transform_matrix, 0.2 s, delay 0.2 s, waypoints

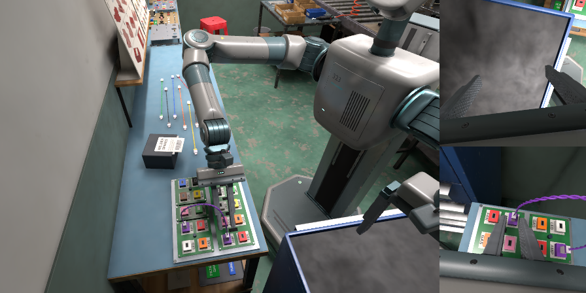R 630 106 868, 20 61 -77, 95 -31 0, 25. L 452 400 1063, 0 0 -100, 0 -100 0, 128. Base. Camera 805 403 1509, -33 -63 -70, -88 47 -1
right matrix: 0.238 0.950 0.200 0.630 0.731 -0.311 0.607 0.106 0.639 0.002 -0.769 0.868; gripper: 0.025
left matrix: 1.000 0.000 -0.003 0.452 0.000 -1.000 -0.001 0.400 -0.003 0.001 -1.000 1.063; gripper: 0.128
base: 0.000 0.000 0.000

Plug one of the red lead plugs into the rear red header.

right matrix: 0.185 0.970 0.159 0.587 0.716 -0.244 0.654 0.010 0.673 -0.007 -0.739 0.882
left matrix: 1.000 0.000 -0.002 0.452 0.000 -1.000 0.001 0.400 -0.002 -0.001 -1.000 1.063
base: 0.000 0.000 0.001
